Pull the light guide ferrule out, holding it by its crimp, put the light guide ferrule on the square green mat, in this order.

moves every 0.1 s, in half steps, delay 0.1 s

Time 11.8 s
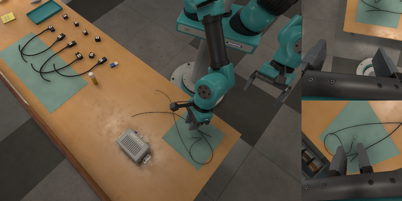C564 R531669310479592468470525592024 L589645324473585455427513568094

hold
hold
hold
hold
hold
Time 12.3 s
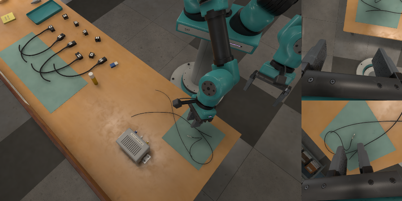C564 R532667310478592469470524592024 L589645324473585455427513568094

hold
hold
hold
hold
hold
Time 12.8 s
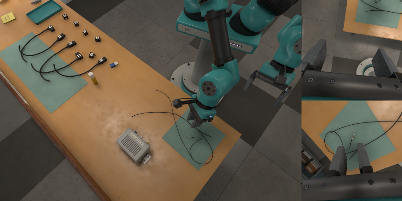C564 R532667310478592469470524592024 L589645324473585455427513568094

done
